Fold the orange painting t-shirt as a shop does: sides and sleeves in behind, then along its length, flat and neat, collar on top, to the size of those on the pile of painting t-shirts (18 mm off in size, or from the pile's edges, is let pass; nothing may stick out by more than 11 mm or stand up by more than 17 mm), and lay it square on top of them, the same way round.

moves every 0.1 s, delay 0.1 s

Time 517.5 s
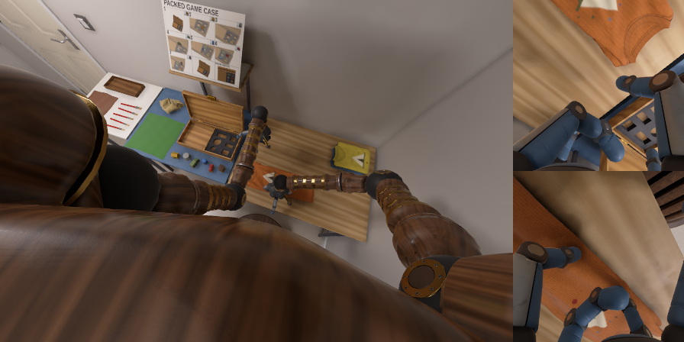C569 R535776320503599510402501521080t500450679i640500661m500550679r526500613e610640290 L506737387500600500467500405080t500550679i474500614m500450679r360500660e478666285 E518569

R499501494
R499501493
R498501492
R498501492
R498502492
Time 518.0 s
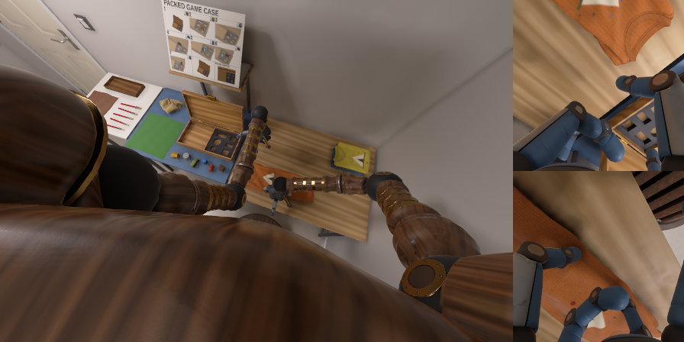C569 R535776318502599510402500521079t500451679i640500661m499549678r526500613e611641288 L506737387500600500467500405080t500550679i474500614m500450679r360500660e478666286 E518569

R498502491
R498501491
R498501492
R499502492
R499502492
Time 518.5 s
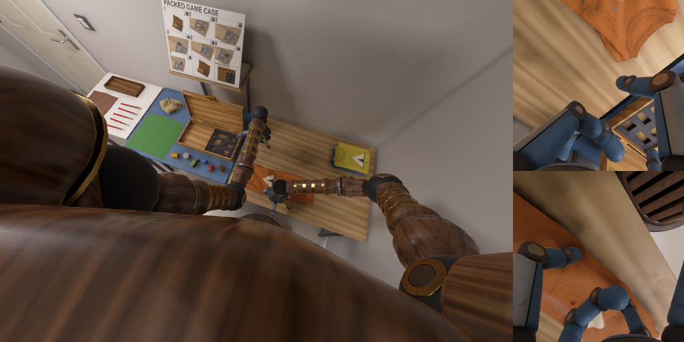C569 R534776314502599510402500521079t500451679i640500661m498549678r526500613e611642287 L506737387500600500467500405080t500550679i474500614m500450679r360500660e478666286 E518569

R498501493
R498501494
R499502495
hold
hold
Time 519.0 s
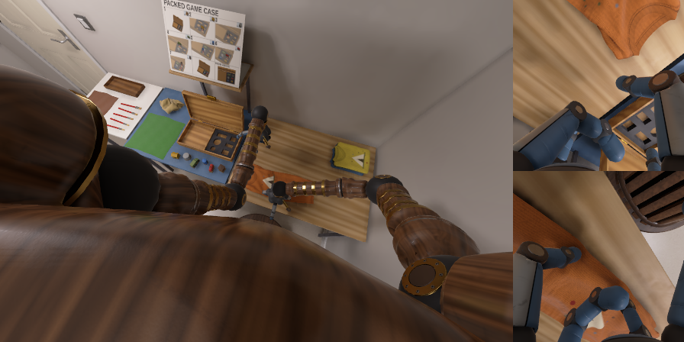C569 R534776312502599510402500521079t500451679i640500661m498549678r526500613e611642286 L506737387500600500467500405080t500550679i474500614m500450679r360500660e478666286 E518569

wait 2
L500499499
L502498500500502500500
L505498500501503499500
L507498500501503499500e500499504
L509497501501504499500e500499506
L510497501501506499500e501498506
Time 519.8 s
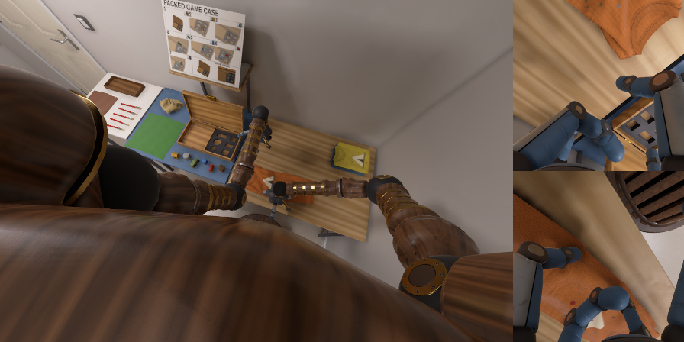C569 R534776312502599510402500521079t500451679i640500661m498549678r526500613e611642286 L508736387501600501464501407080t500550679i474500614m500450679r360500660e478666286 E518569

L512497501501507499500e501498506
L515496501501507499500e501498507
L516496501501508498500e501499507
L517496501501509498500e501499507
L518496500501510498500e501498508
